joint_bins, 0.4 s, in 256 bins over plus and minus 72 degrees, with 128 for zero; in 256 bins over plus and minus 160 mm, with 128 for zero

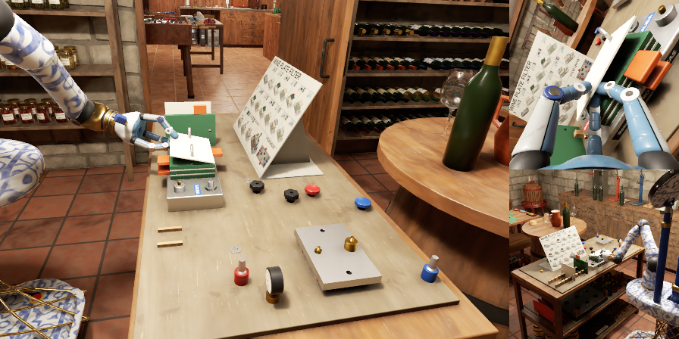R joints 46 51 55 137 21 -83 135, 593 -63 115, 91 -33 -23, -25 0 -97, 6, tips 0 -13 146, 8 6 145, -8 6 145. Torso joints 482. Base. Camera 594 -962 479, 22 87 -45, 97 -23 4

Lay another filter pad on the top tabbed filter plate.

128 126 130 131 130 126 129 13 128 129 128 128 128 128 128 128 128 128 128 128 128
